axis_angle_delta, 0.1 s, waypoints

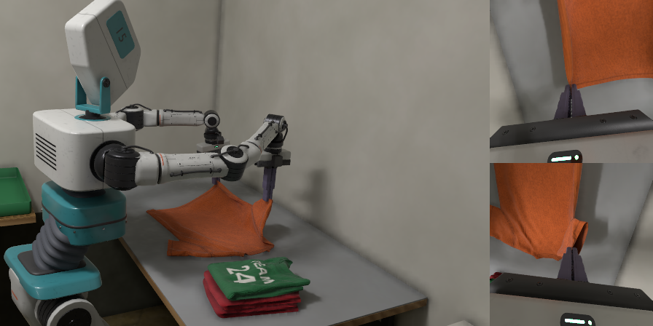R 619 -182 155, -1 0 -100, 99 -16 -1, 2. L 659 172 105, 15 -2 -99, -98 11 -15, 4. Base. Camera -509 -1384 725, 62 74 -27, 78 -63 8

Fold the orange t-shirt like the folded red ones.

right position: 0.3 -0.1 0.0; rotation: -0.27 0.01 0.96 0.3; gripper: 0.1
left position: 0.3 -0.1 -0.1; rotation: 0.07 -0.99 0.11 0.5; gripper: 0.5
base: 0.0 0.0 0.0
